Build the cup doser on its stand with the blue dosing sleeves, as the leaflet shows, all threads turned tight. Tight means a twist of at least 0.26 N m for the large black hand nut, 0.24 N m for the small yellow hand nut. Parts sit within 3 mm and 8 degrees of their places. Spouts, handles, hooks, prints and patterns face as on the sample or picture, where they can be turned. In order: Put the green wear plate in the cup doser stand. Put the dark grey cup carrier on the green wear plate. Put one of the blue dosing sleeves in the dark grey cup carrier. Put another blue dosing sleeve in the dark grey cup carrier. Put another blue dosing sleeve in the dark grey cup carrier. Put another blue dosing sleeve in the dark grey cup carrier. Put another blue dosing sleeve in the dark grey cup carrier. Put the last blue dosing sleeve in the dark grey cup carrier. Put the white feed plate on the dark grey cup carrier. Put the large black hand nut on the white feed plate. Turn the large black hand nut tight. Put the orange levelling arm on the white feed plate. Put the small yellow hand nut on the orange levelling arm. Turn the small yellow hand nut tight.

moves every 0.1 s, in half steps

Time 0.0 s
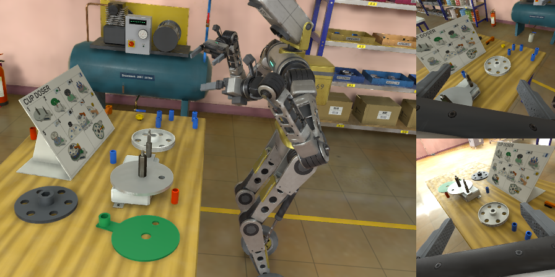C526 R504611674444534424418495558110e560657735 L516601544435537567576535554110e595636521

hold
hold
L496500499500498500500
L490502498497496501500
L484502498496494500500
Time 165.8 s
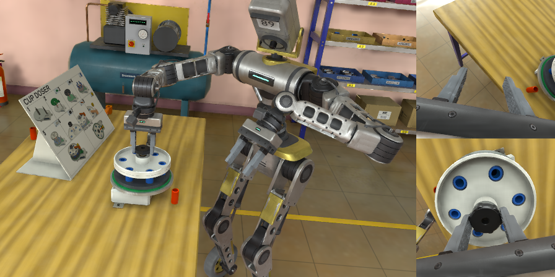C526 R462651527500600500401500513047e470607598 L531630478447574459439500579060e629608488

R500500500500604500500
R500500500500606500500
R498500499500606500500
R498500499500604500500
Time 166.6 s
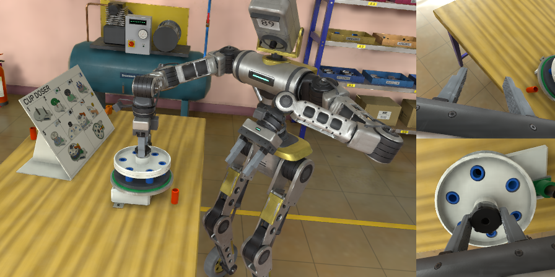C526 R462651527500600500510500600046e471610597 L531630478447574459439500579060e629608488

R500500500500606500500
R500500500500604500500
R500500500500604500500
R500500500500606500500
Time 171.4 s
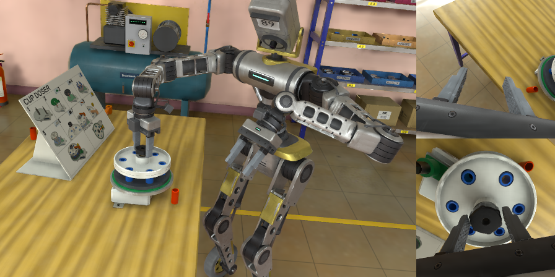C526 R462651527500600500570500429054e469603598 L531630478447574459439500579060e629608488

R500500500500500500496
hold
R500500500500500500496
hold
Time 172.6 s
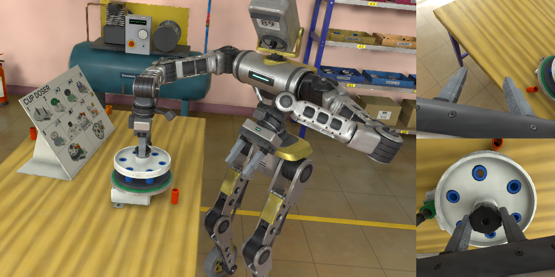C526 R462651527500600500495500400046e470605598 L531630478447574459439500579060e629608488

R500500500500614500500
R500500500500614500500
R500500500500612500500
R500500500500612500500
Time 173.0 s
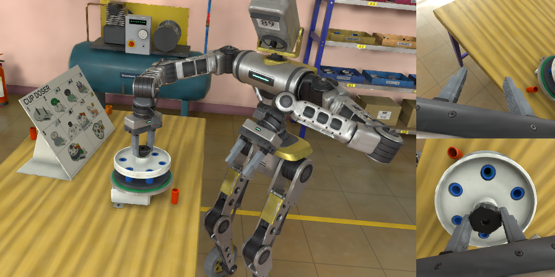C526 R462651527500600500430500429046e470605598 L531630478447574459439500579060e629608488

R500500500500612500500
R500500500500614500500
R500500500500614500500
R500500500500612500500e503512497
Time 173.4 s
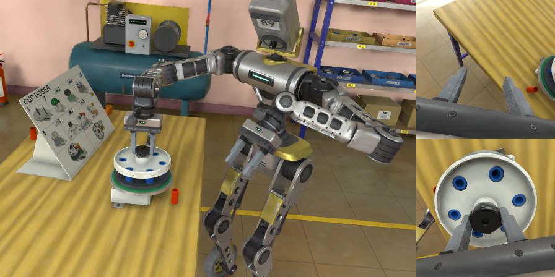C526 R462651527500600500401500513046e470606598 L531630478447574459439500579060e629608488

R500500500500612500500
R500500500500612500500
R500500500500612500500
R500500500500614500500
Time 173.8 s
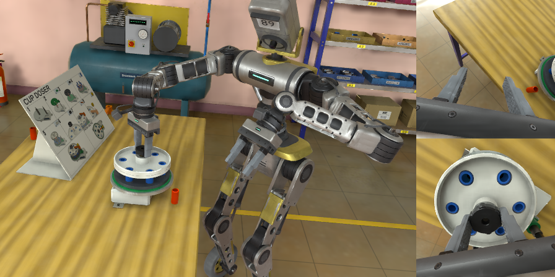C526 R462651527500600500442500581046e471609597 L531630478447574459439500579060e629608488

R500500500500614500500
R500500500500612500500
R500500500500612500500
R500500500500612500500
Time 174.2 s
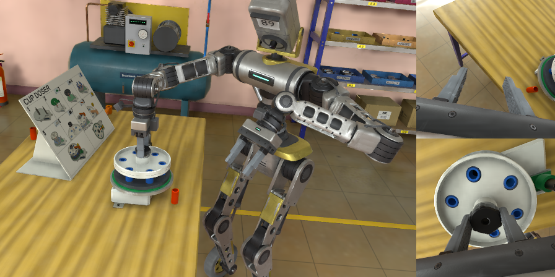C526 R462651527500600500520500598046e471610597 L531630478447574459439500579060e629608488

R500500500500612500500e505516498
R500500500500614500500
R500500500500614500500
R500500500500612500500
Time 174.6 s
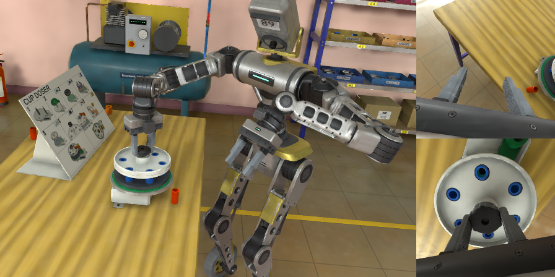C526 R462651527500600500586500551046e472613596 L531630478447574459439500579060e629608488

R500500500500604500500
R500500500500568500500
hold
hold
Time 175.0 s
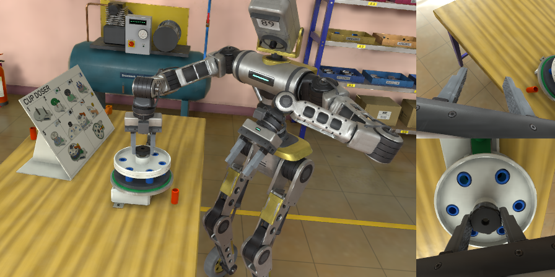C526 R462651527500600500599500514046e473614596 L531630478447574459439500579060e629608488

hold
R500500500500500500513
hold
hold
hold
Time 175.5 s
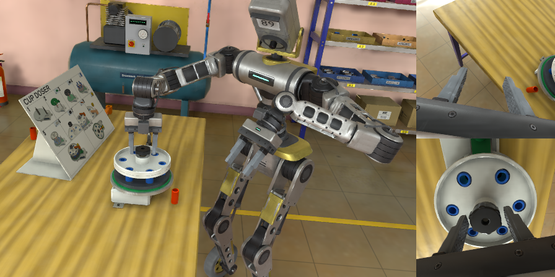C526 R462651527500600500599500514059e473614596 L531630478447574459439500579060e629608488

R500500500500478500500
R500500500500438500500
R500500500500408500500
R498500499500398500500
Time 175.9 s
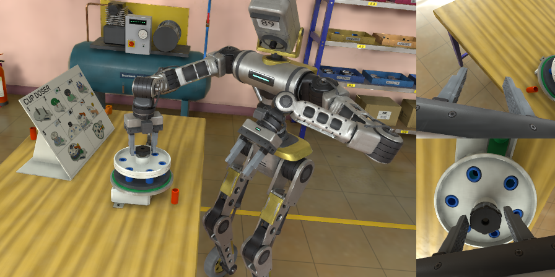C526 R462651527500600500586500550059e472613596 L531630478447574459439500579060e629608488

R500500500500396500500
R500500500500396500500
R500500500499396502500
R500500500500396500500
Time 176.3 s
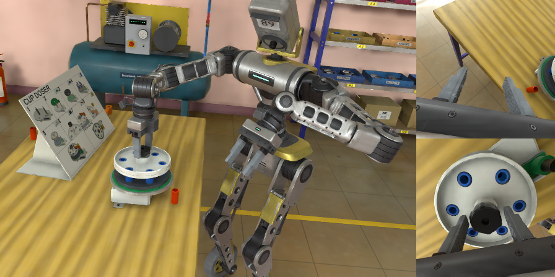C526 R462651527500600500528500596059e471611597 L531630478447574459439500579060e629608488

R500500500500396500500
R500500500500396500500
R500498500500396500500
R500500500500396500500
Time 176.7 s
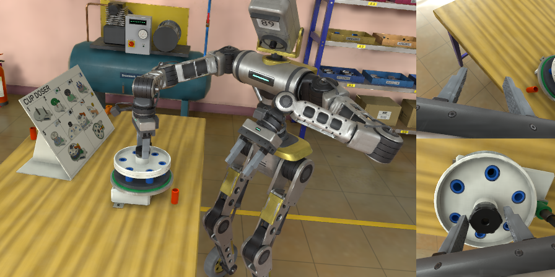C526 R462651527500600500454500589059e471609597 L531630478447574459439500579060e629608488

R500500500500396500500
R500500500500396500500
R500498500500396500500e500498500
R500500500500396500500
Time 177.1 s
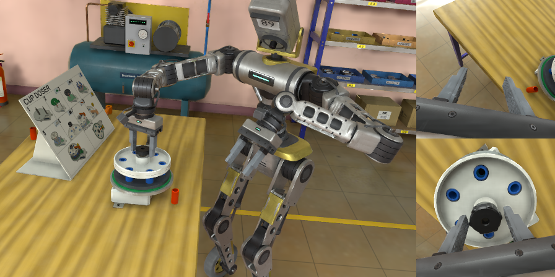C526 R462651527500600500405500532059e470607598 L531630478447574459439500579060e629608488

R500502500500414500500
R500500500500444500500
R500500500500472500500
R500500500500490500500
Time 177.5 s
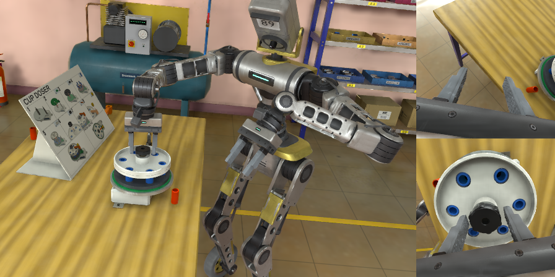C526 R462651527500600500401500488059e470607598 L531630478447574459439500579060e629608488

hold
hold
R500500500500500500496
hold
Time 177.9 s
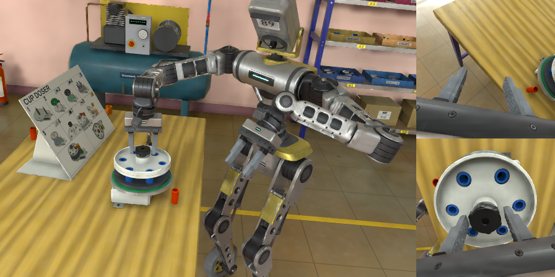C526 R462651527500600500401500487055e470607598 L531630478447574459439500579060e629608488

hold
R500500500500500500496
hold
R500500500500500500496
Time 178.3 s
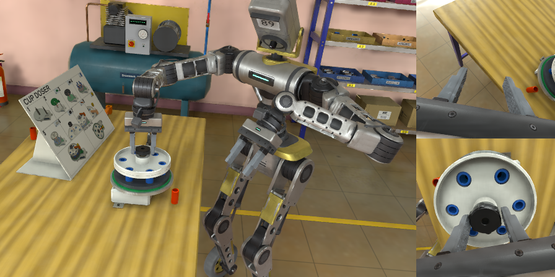C526 R462651527500600500401500486047e470607598 L531630478447574459439500579060e629608488

hold
R500500500500500500496
hold
R500500500500500500496
R500500500500522500500
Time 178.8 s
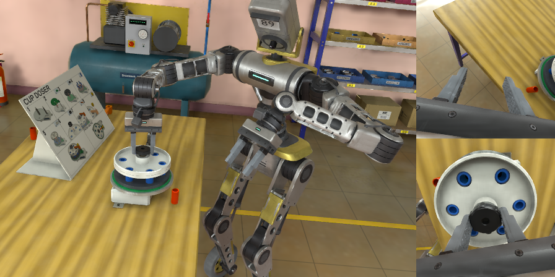C526 R462651527500600500401500486046e470607598 L531630478447574459439500579060e629608488

R500500500500562500500
R500500500500592500500
R500500500498600499500
R500500500498600499500
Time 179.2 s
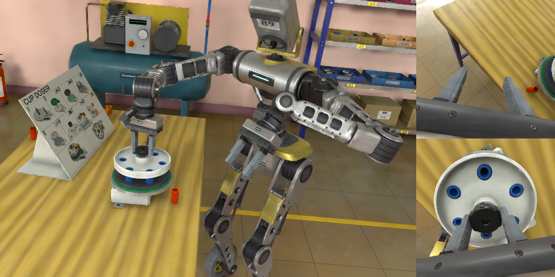C526 R462651527500600500406500533046e470608598 L531630478447574459439500579060e629608488

R500500500500602500500
R500500500501604498500
R498500499500604500500e505514498
R498500499500588500496
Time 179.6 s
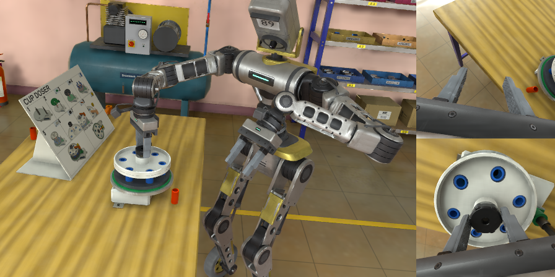C526 R462651527500600500457500590050e471609597 L531630478447574459439500579060e629608488

R500500500500550500500
R500500500500520500496
hold
hold
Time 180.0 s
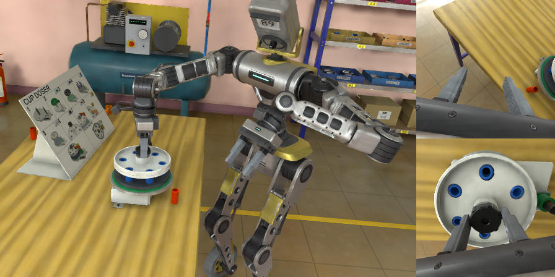C526 R462651527500600500477500597050e471610597 L531630478447574459439500579060e629608488

hold
hold
R500500500500502500511
hold
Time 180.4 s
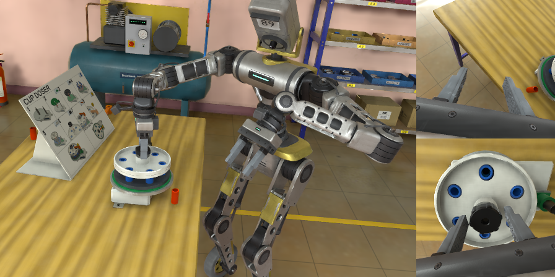C526 R462651527500600500478500597061e471610597 L531630478447574459439500579060e629608488

hold
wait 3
R500488500
R499474502
R496464509500496500500
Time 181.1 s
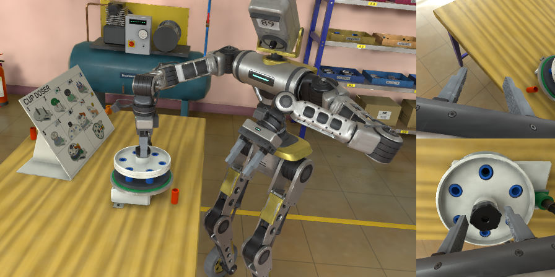C526 R462650527500600500478500598061e471609597 L531630478447574459439500579060e629608488

R491462524500490500500e482478523
R480468550500482500500e467476547
R469478574500474500500e456476573
R462488591500468500500e455484592
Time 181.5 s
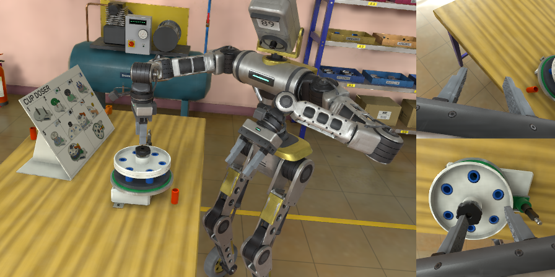C526 R458642536500600500466500594061e464604607 L531630478447574459439500579060e629608488

R460492598501466498500e461480601
R458494602501466498500e469486602
R456494601500466500497e478492601
R456496601500468500500
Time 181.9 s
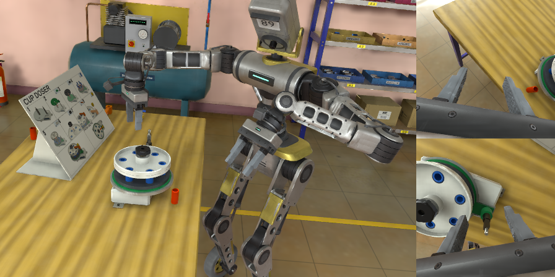C526 R449641558500600499443501582058e457601628 L531630478447574459439500579060e629608488

R454494600501470498500
R456494601503470499500
R456494601502472501500
R456494601500472500500
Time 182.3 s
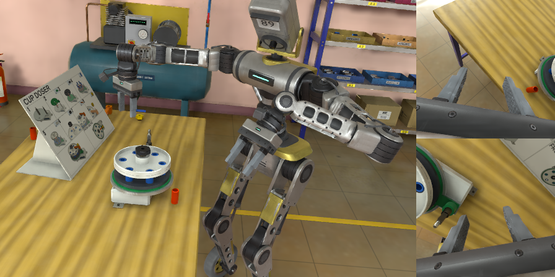C526 R439639579500600500427500568058e457601647 L531630478447574459439500579060e629608488

R456494601500472500500
R457494599500474500500
R457496599502476501500
R456496601502476501500
